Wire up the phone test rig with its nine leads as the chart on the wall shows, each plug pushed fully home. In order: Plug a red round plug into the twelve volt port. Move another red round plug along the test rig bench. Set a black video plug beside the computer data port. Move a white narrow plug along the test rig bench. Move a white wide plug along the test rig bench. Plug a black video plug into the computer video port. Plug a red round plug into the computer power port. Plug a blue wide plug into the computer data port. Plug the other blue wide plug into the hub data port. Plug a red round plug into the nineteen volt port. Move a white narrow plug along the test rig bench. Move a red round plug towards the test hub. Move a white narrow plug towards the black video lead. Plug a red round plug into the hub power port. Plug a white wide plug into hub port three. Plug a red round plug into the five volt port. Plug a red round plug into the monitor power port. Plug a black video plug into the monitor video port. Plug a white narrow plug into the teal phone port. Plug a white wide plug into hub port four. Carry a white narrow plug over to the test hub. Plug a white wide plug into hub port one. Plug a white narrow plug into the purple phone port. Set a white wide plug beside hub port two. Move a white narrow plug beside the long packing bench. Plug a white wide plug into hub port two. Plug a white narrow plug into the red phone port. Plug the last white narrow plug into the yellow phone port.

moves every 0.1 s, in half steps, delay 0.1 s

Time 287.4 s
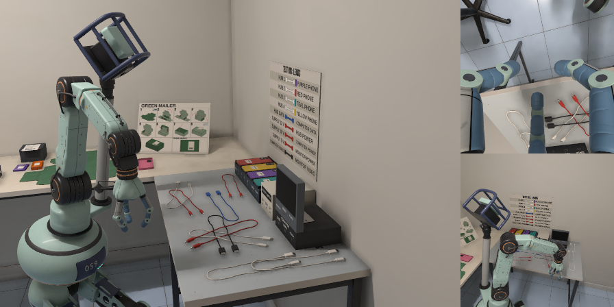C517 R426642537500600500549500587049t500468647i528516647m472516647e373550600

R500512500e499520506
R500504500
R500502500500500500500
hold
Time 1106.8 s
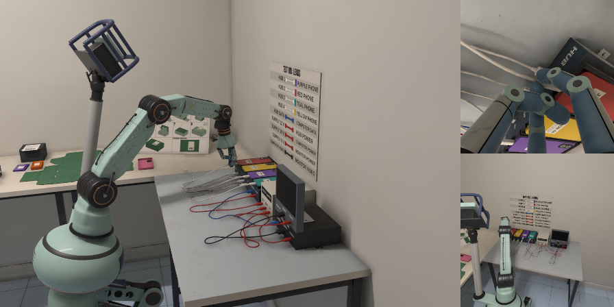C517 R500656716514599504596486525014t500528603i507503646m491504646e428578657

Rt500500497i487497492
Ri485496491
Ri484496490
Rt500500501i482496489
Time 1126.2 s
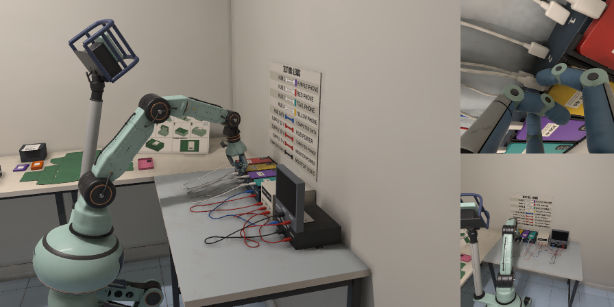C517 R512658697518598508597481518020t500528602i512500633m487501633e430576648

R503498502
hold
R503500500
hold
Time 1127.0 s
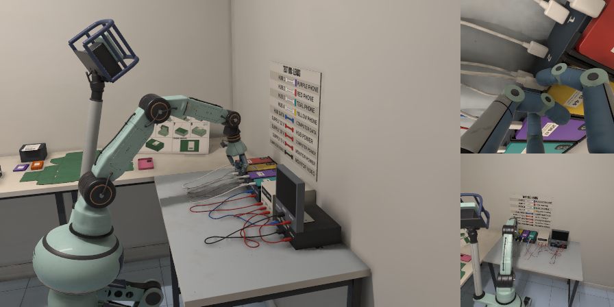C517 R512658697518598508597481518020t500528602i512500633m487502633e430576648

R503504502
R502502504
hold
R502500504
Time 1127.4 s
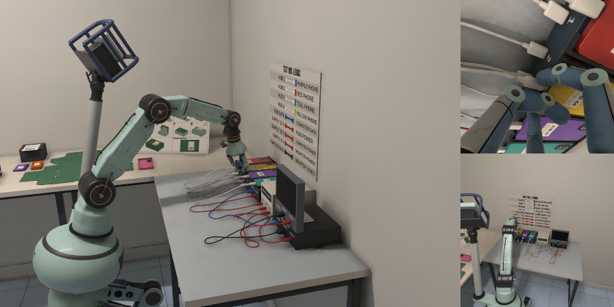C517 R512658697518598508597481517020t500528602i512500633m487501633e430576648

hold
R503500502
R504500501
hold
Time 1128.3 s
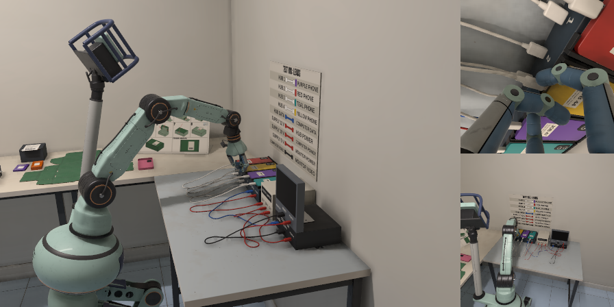C517 R512658697518598508597481517020t500528602i512500633m487501633e430576648

R503498500
R503498500
hold
R504500498
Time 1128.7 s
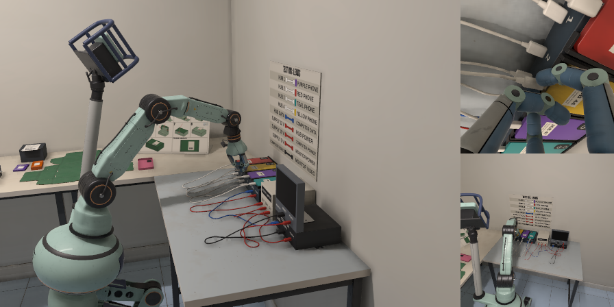C517 R513658697518598508597481518020t500528602i512500633m487501633e430576648

R504502498
R504502501
hold
R503504502
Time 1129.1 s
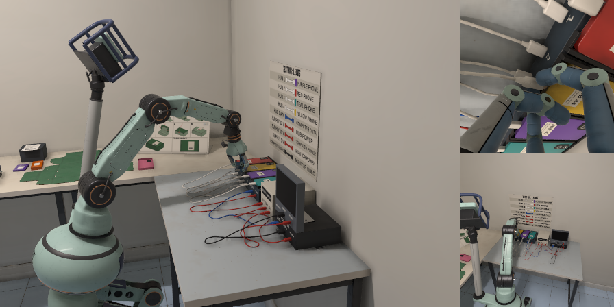C517 R513658697518598508597481518020t500528602i512500633m487501633e430576648

hold
R503502502
R504502505
hold
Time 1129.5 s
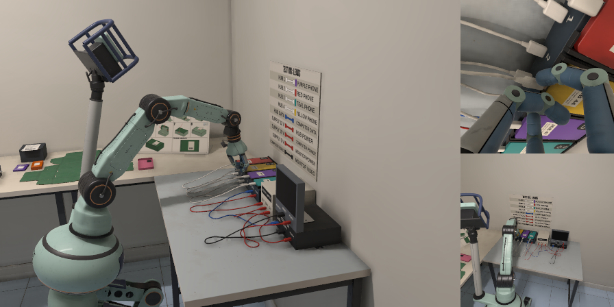C517 R513658697518598508597481517020t500528602i512500633m487501633e430576648

R505500503
R504500501
hold
hold
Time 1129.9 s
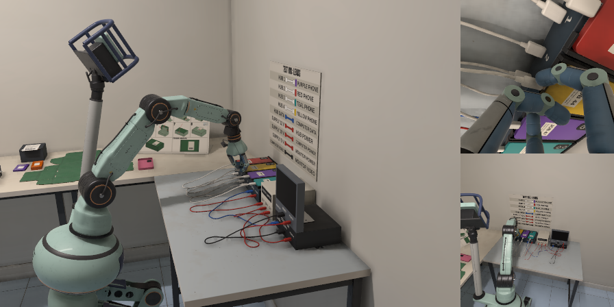C517 R513658697518598508597481517020t500528602i512500633m487500633e430576648

hold
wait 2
R498502499
R497502498
R496500499
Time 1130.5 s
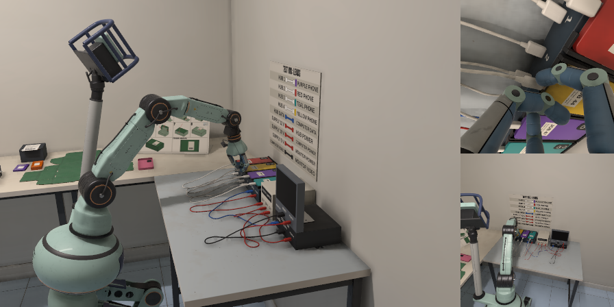C517 R513658697518598508597481517020t500528602i512501633m487501633e430576648

hold
hold
R500502500
hold
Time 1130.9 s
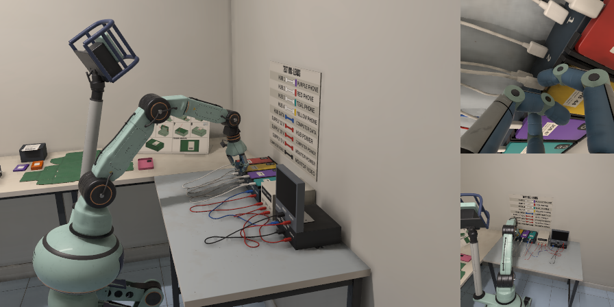C517 R512658697518598508597481518020t500528602i512502633m487503634e429576648

hold
hold
Ri510507502m490507502
Ri513512508m486512508
Rt500500498i513513507m487513507
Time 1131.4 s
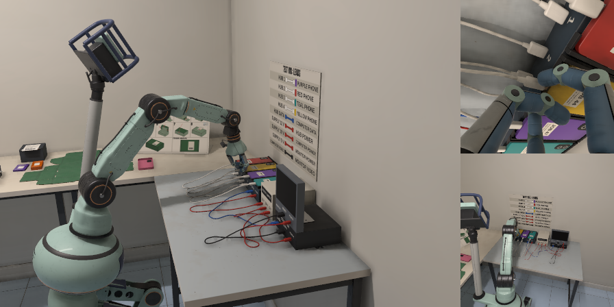C517 R512658697518598508597481518024t500528602i515505634m485505634e429575648

Ri511511506m488514506
Ri510510505m490514505
Ri509507505m493513505
Ri507505505m497511504
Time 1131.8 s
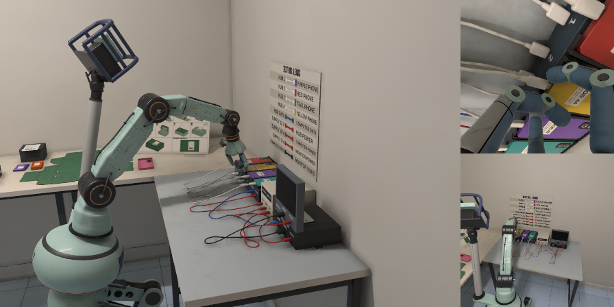C517 R511657697518598508597481517033t500528600i519510637m478510638e429575648

Rt500500501i506502505m500509504
Ri505500505m503508504
hold
hold
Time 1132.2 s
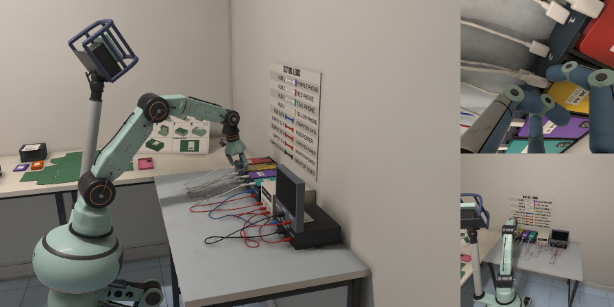C517 R511657696518598508597481517032t500528601i520508640m480508640e429575647

R507510505
hold
R499508504498498503500
R489508502495496504500
R478504499494492505500t500500501i502502501m497501501
R471500496491490506500m493498501
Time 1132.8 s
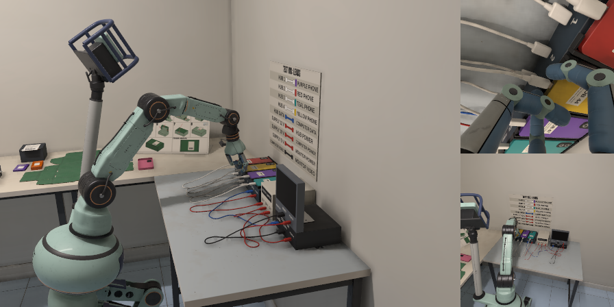C517 R509657696516598506597483519035t500528601i523510642m481514641e428574648

R475496494492492504500i498500501m495495502
R481496496495494504500i497500503m501498503
Ri496500503m506500503
Ri497500503m506501503
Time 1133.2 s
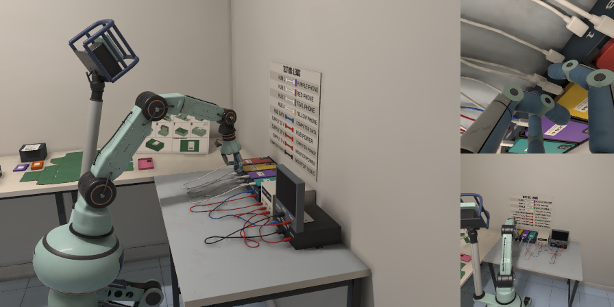C517 R505657695513599503596487525036t500528602i521510644m477510644e426573647

R500500500i498500502
R497496498
R495492497501502498500
R495494497
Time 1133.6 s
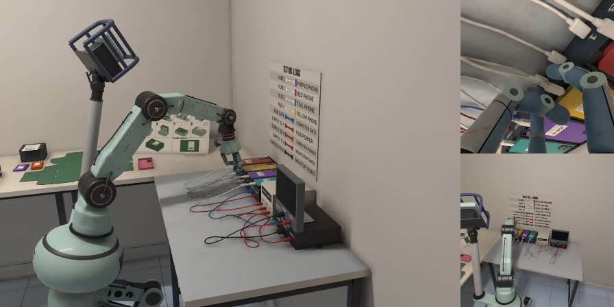C517 R504656695513599503596487525032t500528602i519511646m481511646e426572647

hold
R500500500
hold
hold
hold
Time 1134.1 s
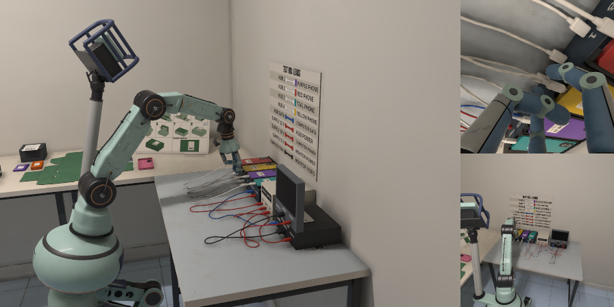C517 R504656695514599503596486524031t500528602i519510646m482511646e425572647

R500500500502500501500
hold
hold
Ri492496501m508495501
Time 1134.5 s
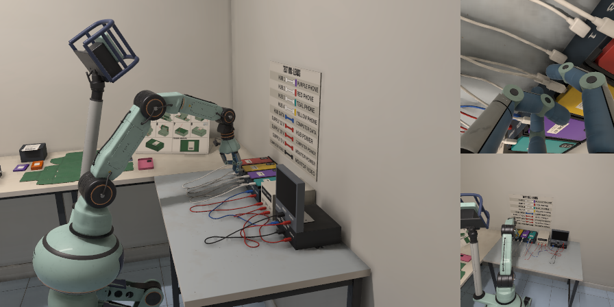C517 R504656695513599504596486524031t500528602i519510646m482511646e425572647

Ri491495500m509495500
Ri490494498m510494498
Ri490494497m510494497
hold
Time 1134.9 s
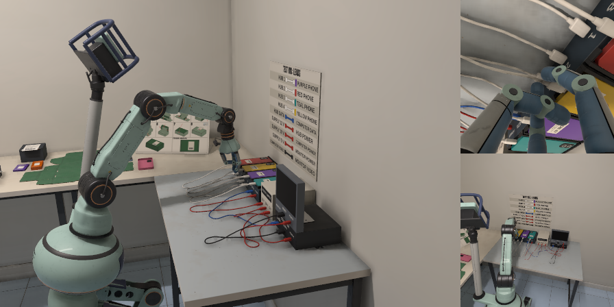C517 R504656695513599504596486524017t500528602i510505646m491505646e425572646

hold
hold
hold
Rt500500498
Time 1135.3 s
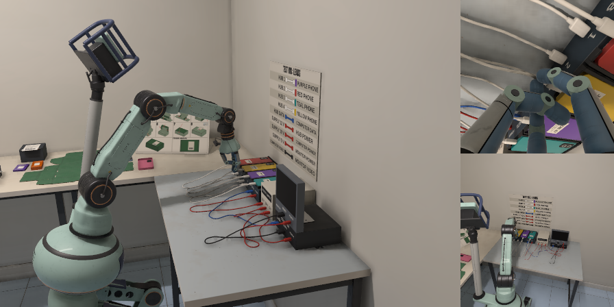C517 R504656695513599504596486524014t500528602i508503646m493503646e425572646

hold
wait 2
R504500501
R509502501t500500501
R509502501
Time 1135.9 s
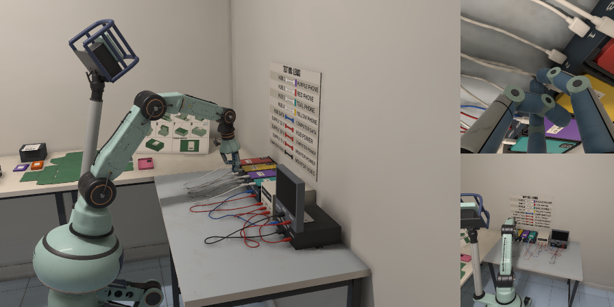C517 R505656695513599504596486524013t500528601i508502646m493502646e426573647

R509500501t500500502
R510498503
R512498501
R512500501t500500498
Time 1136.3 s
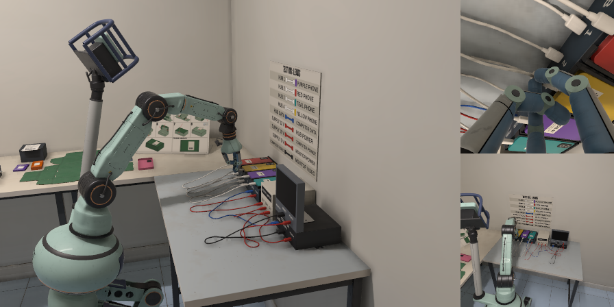C517 R506656695513599504596487524012t500528603i507500645m493500645e427574647

R512500504i496503498m505503498
R512500504i494505498m505505498
R513498502i492508498m507508498
R515496503i490510498m509511498
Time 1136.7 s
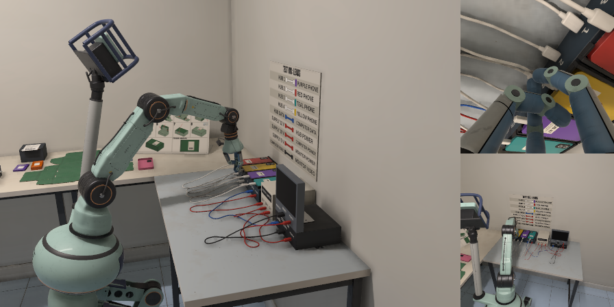C517 R507656696512599503596487524012t500528600i507498644m494498644e429575648

R502502501500500500500t500500501
R501502498i490510498
hold
hold
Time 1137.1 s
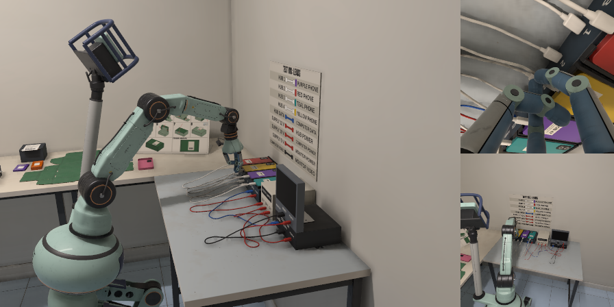C517 R507656696512599503596488524011t500528601i506501645m494501644e428575648

hold
hold
R507498500
R503498500501500496500
R498498499
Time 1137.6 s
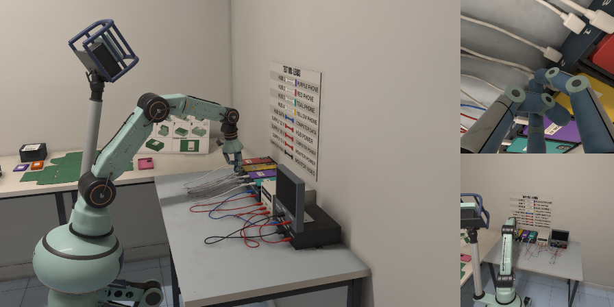C517 R506656695512599503596487524012t500528601i506501645m494502645e428574648

hold
R503498500
hold
hold
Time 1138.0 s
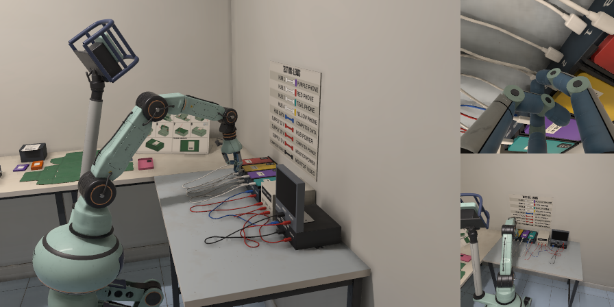C517 R506656695513599504596486524012t500528601i506503645m494504645e427573647

Rt500500501i508504500m492504500
hold
Rt500500498i508504499m492504499
Ri507506499m493505499
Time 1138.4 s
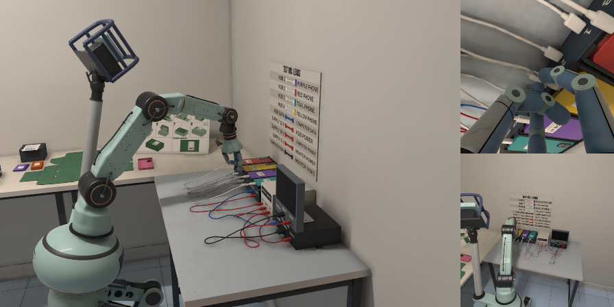C517 R506656695513599504596486524022t500528602i513506644m487507644e427574647

Ri507506499m491506500
Ri511507502m488507502
Rt500500501i512507503m489506503
hold
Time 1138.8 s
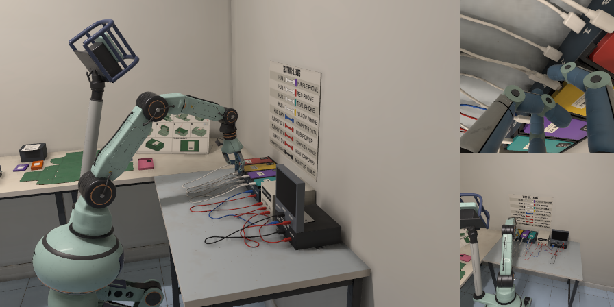C517 R506656695514599504596486524039t500528600i523514645m476514645e427574647

Rt500500502
Rt500500502
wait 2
R494502501
R489504502
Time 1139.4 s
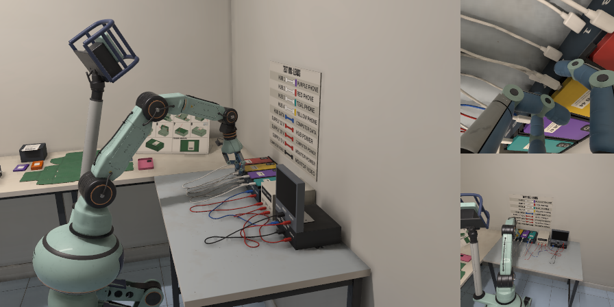C517 R506656695514599504596486524045t500528602i528516646m473516646e427574647

R486504502500498500500
R486502502
hold
R497500500
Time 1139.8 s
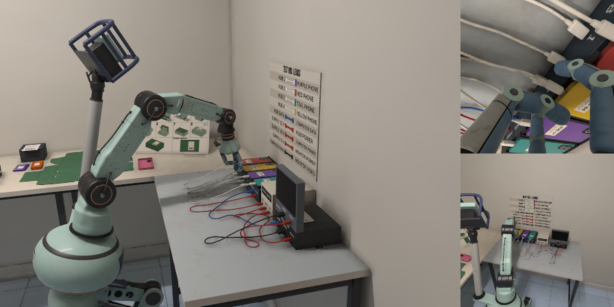C517 R504656696514599504596486525045t500528603i528516646m473516646e425572647

hold
hold
Ri492495500m509495500
Ri492495502m508496502
Ri492495501m509495501
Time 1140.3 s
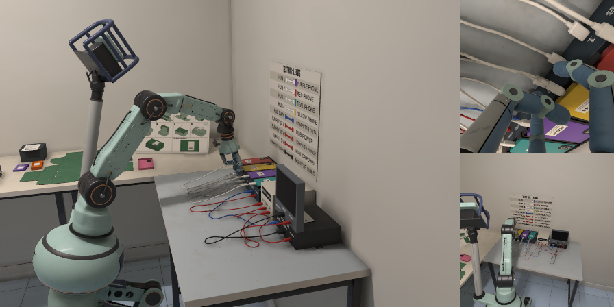C517 R503656696513599504596486525038t500528602i523513647m478513647e425572647

Ri490494500m510494499
Ri488493498m512493497
Ri488493497m512493496
Ri488493495m511494496
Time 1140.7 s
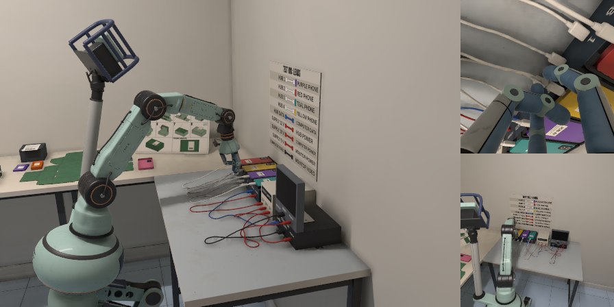C517 R503656696513599504596486525019t500528602i511506646m490506646e425572647

hold
Ri495497498
hold
Rt500500498
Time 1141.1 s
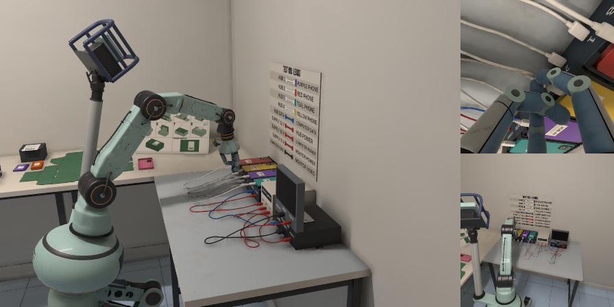C517 R503656696513599504596486525012t500528601i506502645m494502644e425572647

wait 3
R503500500
R508500499t500500501
R511498498
R511496498t500500502
R510496500t500500501
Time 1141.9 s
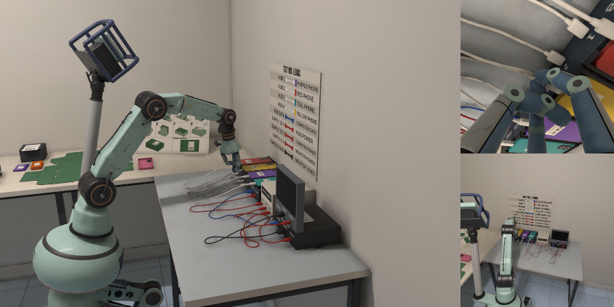C517 R505656695513599504596486525012t500528601i506502645m494502644e427573647

R510498500
R510500500t500500498
R509500501
R510500503m504501499
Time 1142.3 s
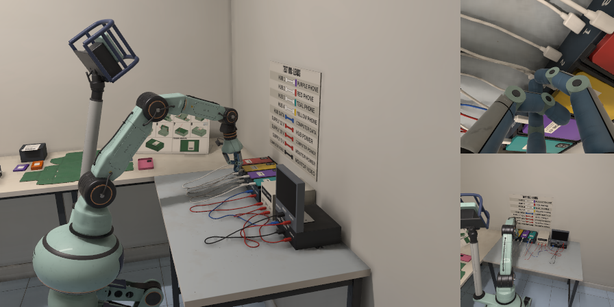C517 R507656695513599504596486525012t500528601i507500644m494500644e428574648

R513498502m505502499
R515498503i493504498m509505498
R515498503t500500501i489509497m512509497
R515500503i488509496m511509497
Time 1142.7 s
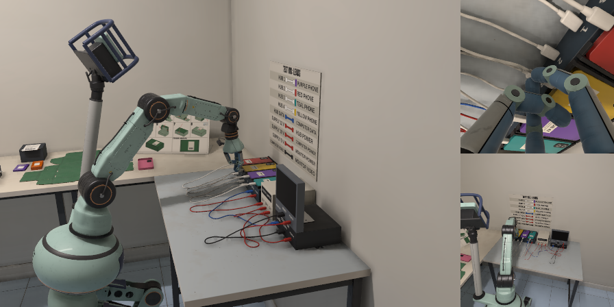C517 R508655696513599504596487525013t500528600i507496643m494495643e429575648

R518500503t500500502i487508495
R503500500500500500500i485507495
Ri485508495m510510498
hold
